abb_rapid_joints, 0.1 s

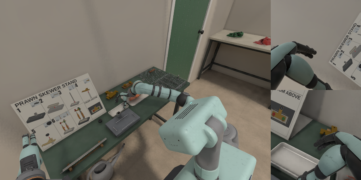R joints 86 45 -50 73 90 -66 65, 711 -82 48, -4 47 -88, 100 9 0, 70, tips 13 -2 105, 20 80 105, 6 80 106. L joints 29 74 43 130 85 -88 45, 492 389 302, 74 11 -66, -67 19 -72, 81, tips 13 10 103, 20 -89 104, 5 -89 105. Torso joints 134. Base. Camera 110 266 727, 60 -49 -63, -64 -77 -2
T_ROB_R: MoveAbsJ [85.8,45.4,-50.3,73.3,89.8,-66.0,65.5], vmax, fine, tool0;
T_ROB_R: g_MoveTo 70.1;
T_ROB_R: Set_thumb [12.8,-2.4,104.9];
T_ROB_R: Set_index [19.8,80.2,105.5];
T_ROB_R: Set_middle [5.8,80.4,105.5];
T_ROB_L: MoveAbsJ [29.4,73.7,42.5,129.6,84.9,-87.6,44.9], vmax, fine, tool0;
T_ROB_L: g_MoveTo 80.6;
T_ROB_L: Set_thumb [12.7,10.4,103.3];
T_ROB_L: Set_index [19.9,-89.0,104.3];
T_ROB_L: Set_middle [5.4,-89.4,105.3];
Set_torso [133.6];
Set_base [0.0,0.0,0.0];

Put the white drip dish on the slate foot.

T_ROB_R: MoveAbsJ [85.4,45.3,-50.3,73.3,89.5,-65.6,65.3], vmax, fine, tool0;
T_ROB_R: g_MoveTo 70.0;
T_ROB_R: Set_thumb [12.9,-2.3,104.9];
T_ROB_R: Set_index [19.8,80.4,105.4];
T_ROB_R: Set_middle [5.8,80.6,105.5];
T_ROB_L: Set_thumb [12.7,10.3,103.3];
T_ROB_L: Set_index [19.9,-88.9,104.3];
